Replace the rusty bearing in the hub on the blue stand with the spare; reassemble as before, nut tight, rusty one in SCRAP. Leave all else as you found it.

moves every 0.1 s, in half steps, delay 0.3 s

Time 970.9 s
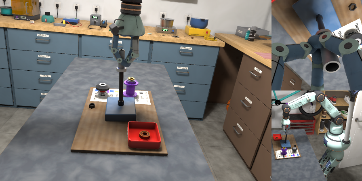C523 R497554428500600500446500584000t500494642i509490639m498503639e415461419

R486570505
R484560505
R481554504
R479554506
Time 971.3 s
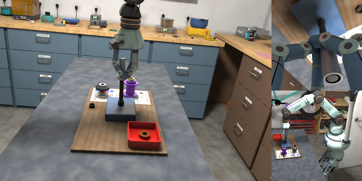C523 R498563428501600500446501584000t500494642i509490639m498503638e419464419

R479552506
R478544504t500496505i499515508m492503509
Rm492503508
Rt500497504i497514506
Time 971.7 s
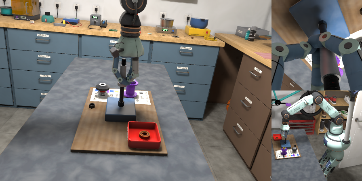C523 R499569428502600500446501584000t500494642i509490639m498503638e421466420

Rt500502501i494513504m493506505
Rt500493501i504515504m492509505
R490522500t500477500i517525503m480516504
R495516494t500474500i517524503m478518505
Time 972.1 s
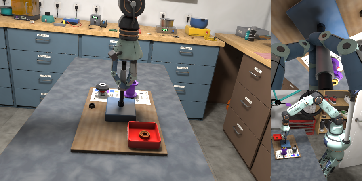C523 R498570427502600500446501584006t500491646i512490643m492500642e421467420

R500510490t500477500i518526504m476520505
R504502489t500496500i510520502m478520506
R504498489t500504501i500505501m480519506
R506494491i496499501m493507503
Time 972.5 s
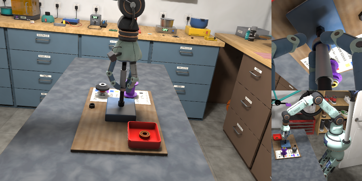C523 R497571426501600500446500584032t500470646i523508645m483505642e421467419

R504488492m507495500
R502486496i497496500m511491499
Rm509492499
Rm505496499
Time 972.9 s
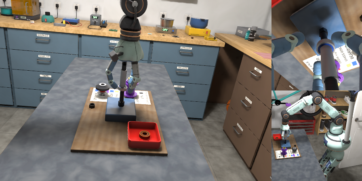C523 R498570424500600500446500584052t500471647i526517647m465523648e421468418

hold
hold
hold
R498484501
R498466501
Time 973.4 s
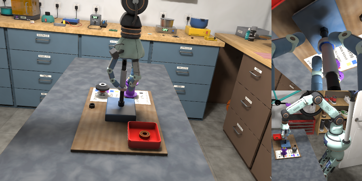C523 R498568424500600500446500584041t500472647i524514647m475515647e421467418

R498458504
R496462508t500504500i496498500m504498500
R494464512t500509497i489494496m510494496
R491468514t500504500i497498500m503498500
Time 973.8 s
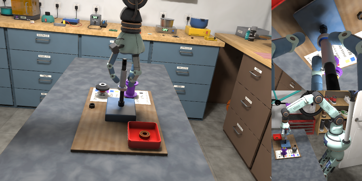C523 R498563424500600500446500584041t500472647i524514647m475514647e420466418

R492474516t500510497i488493495m512493495
R492480516t500498501i502501501m498501501
R494490509i503502501m497501501
Rm494503503
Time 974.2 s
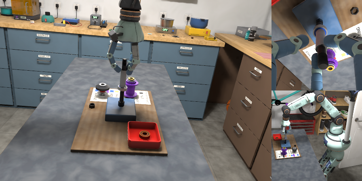C523 R497556426500600500446500584027t500478646i518510645m481511645e417462418

R500500500
hold
Rt500504500i497498500m504498500
R500504500
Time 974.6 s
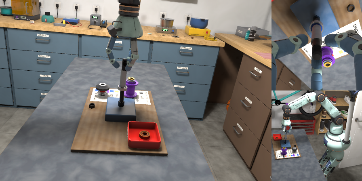C523 R496554428500600500446500584031t500476646i520511646m479512646e415461419

R500506500t500504500i496498500m505498500
Rt500504500i496498500m504498500
R500502500t500504500i496498500m504498500
R500508500t500504500i496498500m504497500
R500516500t500504500i496498500m504497500
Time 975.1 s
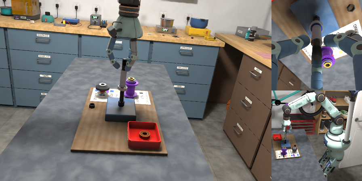C523 R496554428500600500446500584024t500480646i518510646m483510647e415461419

R500520500t500504500i496498500m504497500
R500522500t500502500i499499500m501500500
R499526498t500502499i496498498m505497497
R499526498t500506497i492495495m510494494
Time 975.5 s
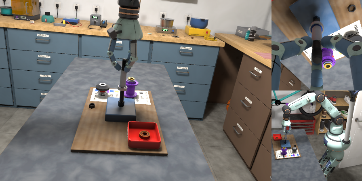C523 R496556428500600500446500584014t500485646i513508646m487507647e416462419

R500514500i491495495m511493494
Rt500507496i490495495m511493494
Rt500508496i489495495m511493494
hold
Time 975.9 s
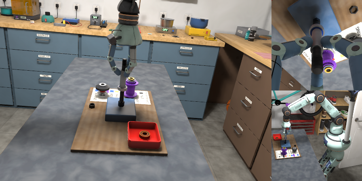C523 R496560428500600500446500584014t500485647i513507646m487508647e417463419

Rt500506497i492496496m509494496
R500502500t500502499i497499499m503498499
R502498499t500499500i501501500m499501500
R502496499t500497500i503502500m497502500
R500494500t500497500
R500492500
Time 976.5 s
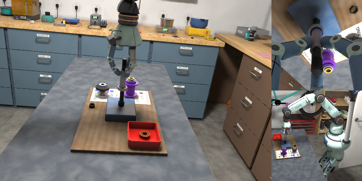C523 R496560428500600500446500584014t500484646i513507646m487508647e417463419

R500492500m498501500
R500494500i501501500
Rt500499500
hold
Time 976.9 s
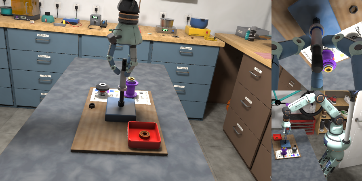C523 R496559428500600500446500584021t500481646i516509646m485509647e417462419

Rt500504501i497498501m504497500
hold
Ri496498500m504497500
Rt500506500i495497500m505497500
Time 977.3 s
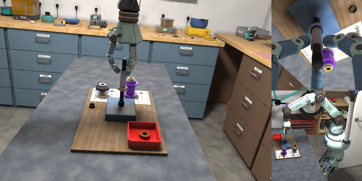C523 R496558428500600500446500584023t500480646i517510646m483510647e417462419

Rt500506497i493496496m507496496
Rt500516491i481489488m520489487
Rt500525484i470483476m530483476
Rt500527482i468482473m532482473
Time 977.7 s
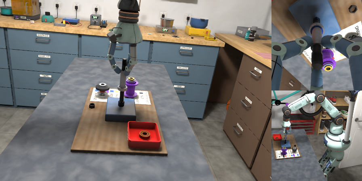C523 R496558428500600500446500584016t500485648i514508648m486508648e417462419

Rt500526483i469482474m531482474
Rt500525484
hold
hold
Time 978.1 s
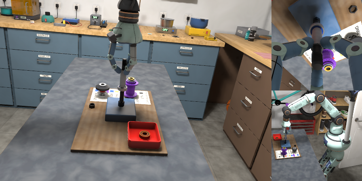C523 R496558428500600500446500584012t500487646i512507646m488508646e417462419

R500506500
R500514500
R500518500
R500522500
R500528500
R500530500
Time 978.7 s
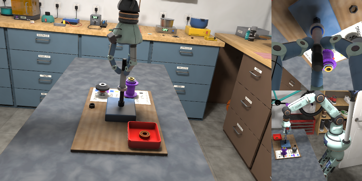C523 R496559428500600500446500584012t500487646i512507646m488507646e417462419

R500524500
hold
hold
R500526500
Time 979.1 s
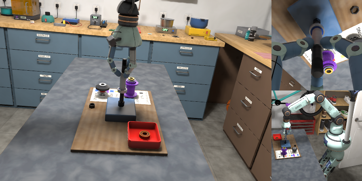C523 R496561428500600500446500584012t500487646i512507646m488507645e417463419

R500536500
R500542500
R500542500
R500538500
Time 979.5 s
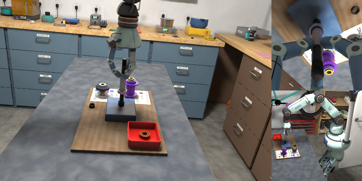C523 R496562428500600500446500584012t500487646i512507646m488507645e418464419

R500534500
R500532500
R500530500
R497526500
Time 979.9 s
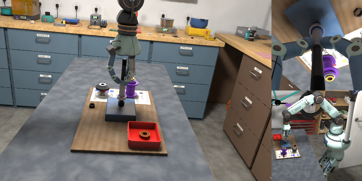C523 R496568428500600500446500584012t500487646i512507645m488507645e420465420

hold
R500520500
hold
Rt500519489i476486483m524486483
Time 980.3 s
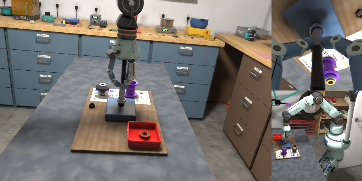C523 R496570428501600500446500584012t500487646i512507645m488507645e420466420

R500508500t500507497i491495496m509495496
R500498500t500499500i501500500m499500500
R500496500t500497500i502501500m498501500
Rt500495500i504502500m496502500
R500496500t500487500i510506500m489506500
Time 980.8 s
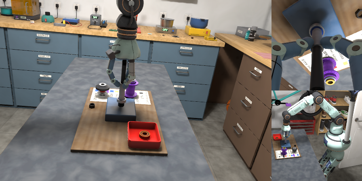C523 R496570428500600500446500584012t500486646i513507645m488508645e420466420

R500492500t500488500i511506500m489506500
R500472500t500492500i507504500m492504500
R500448500i503502501m497502501
R500422500
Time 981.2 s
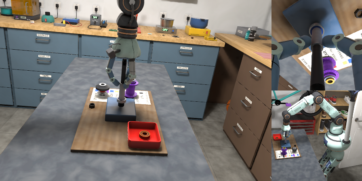C523 R496569428500600500446500584023t500480646i517510646m483510646e420466420

R500408500
R501410502
R500424507t500494500i505503500m495503500
R506454528t500486500i512507500m488507500
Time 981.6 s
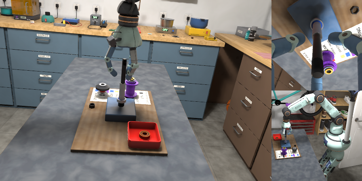C523 R496558428500600500446500584040t500472646i525514647m475514647e417462419

R513480553
R519500578
R523508593
R523516600
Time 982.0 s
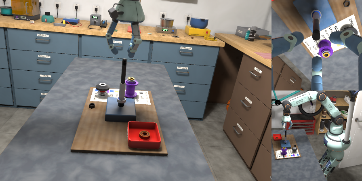C523 R496542431500600500446500584050t500467646i528516647m472517647e413459420

R523530598
R517554580
R513576560
R508592537
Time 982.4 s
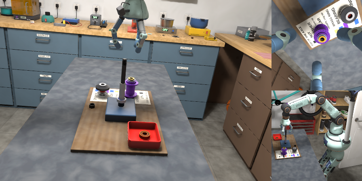C523 R501543450500600500446500584068t500458646i536521647m464521647e418466429

R503596518
R501578504
R500552500
R500528500
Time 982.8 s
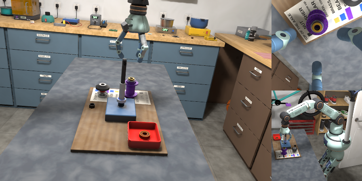C523 R504558463499600500446500584068t500458646i536521647m464521647e424475436

R500510500
hold
hold
R500520500
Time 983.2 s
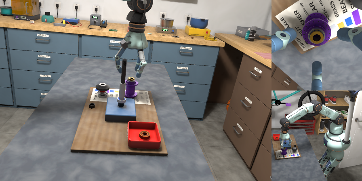C523 R504570464499600500446500584068t500458646i536521647m464521647e427480437

R500540500
R500544500
R500536500
R500530500
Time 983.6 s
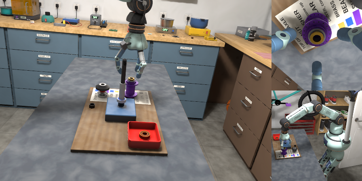C523 R504572464500600500446500584068t500458646i536521647m464521647e427480437

R500524500
R500514500
hold
hold
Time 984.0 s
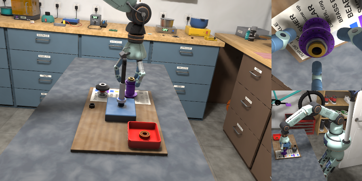C523 R504581464500600500446500584068t500458646i536521647m464521647e429484438

Rt500505501i495497500m505497500
hold
Rt500505500
Rt500506500i495497500m505497500
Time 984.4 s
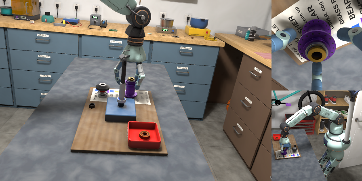C523 R504582464500600500446500584068t500458646i536521647m464521647e429484438

Rt500506500i495497500m505497500
Rt500506500i495497500m502499500
Rt500503499i496498499m504497499
Rt500506498i492495497m509495497
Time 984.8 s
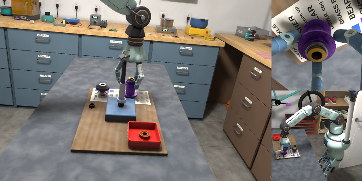C523 R504582464500600500446500584056t500465647i531518647m469518647e429484438

Rt500509496i488493495m513492495
Rt500509497
Rm512493496
hold
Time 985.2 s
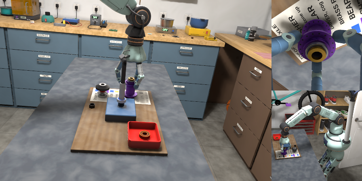C523 R504582464500600500446500584053t500466647i530517647m470518647e429484438

Rm511494497
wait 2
R500478500
R500454500
R500428500
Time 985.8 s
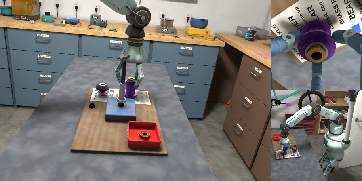C523 R504582464500600500446500584052t500466646i530517646m470517646e429485438

R500406500
R501392502
R500388500
R500388493
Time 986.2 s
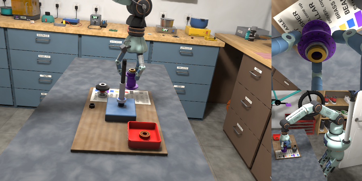C523 R504571464500600500446500584052t500466646i530517646m470517646e427481437

R498388484
R492398463
R485416441
R480440417
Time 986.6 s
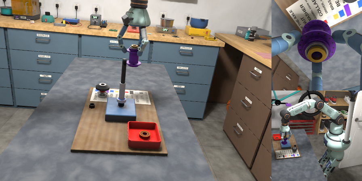C523 R504547463500600500446500584052t500466646i530517646m470517646e423473436

R478466401
R476486395
R477498402
R481502424
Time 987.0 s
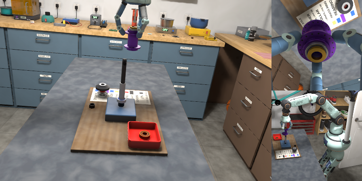C523 R501532452500600500446500584052t500466646i530517646m470517646e417465429

R488500451
R495500474
hold
hold
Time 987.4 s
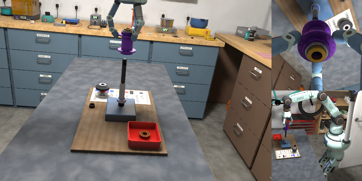C523 R496530430500600501446499584052t500466646i530517646m470517646e411457420

hold
R500502500497500502500
R500504500495500504500
R500504500
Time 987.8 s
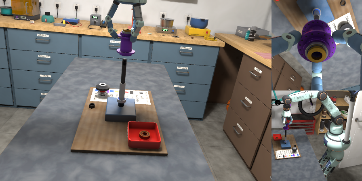C523 R496530428500600500446500584052t500466646i530517646m470517646e411457419

hold
hold
hold
R498518501i489495497m510493497
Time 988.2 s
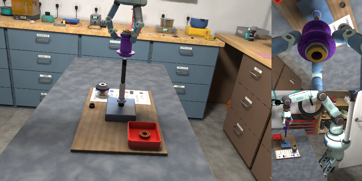C523 R496531428498600498446501584052t500466646i530517646m470517646e412457419

R498540501
R500556500
R500562500
R500552500
R500538500
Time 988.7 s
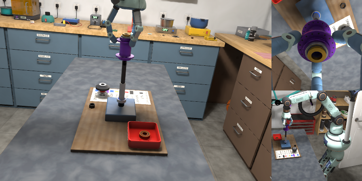C523 R496534428498600498446501584052t500466646i529517646m470517646e412458419

R497528500
R499522498
R500518500
R500516500
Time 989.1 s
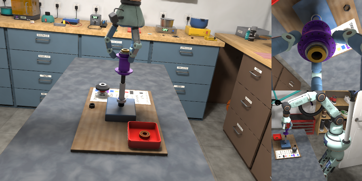C523 R496547428498600498446501584052t500466646i529517646m470517646e414460420

R500516500i489493497m508496498
R500518500
R501522502
R501520502t500508498i490492497m507498498
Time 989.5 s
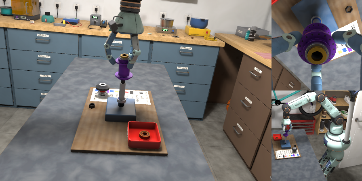C523 R496552428498600498446501584049t500467646i529518646m473515646e415461420

R498512501
Rt500510497i490492496m509496497
Rt500508498i494496498m507495498
Ri495497499
